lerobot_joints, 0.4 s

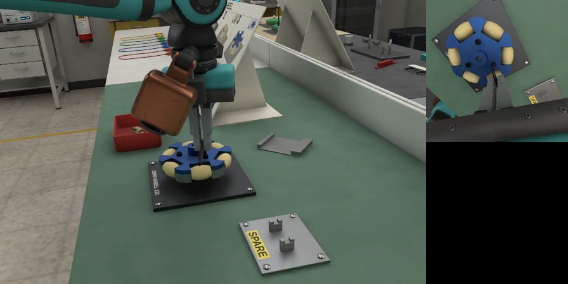R joints 0 5 96 0 79 127, 712 -4 943, 1 0 -100, 79 -61 1, 5. Camera 441 -515 1194, 45 80 -40, 85 -52 -6
{"j1.pos": 0.3, "j2.pos": 5.2, "j3.pos": 95.6, "j4.pos": -0.2, "j5.pos": 78.6, "j6.pos": 127.2, "grip.pos": 4}

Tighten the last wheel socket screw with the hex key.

{"j1.pos": 0.7, "j2.pos": 5.7, "j3.pos": 94.0, "j4.pos": 0.2, "j5.pos": 80.0, "j6.pos": 108.0, "grip.pos": 0}
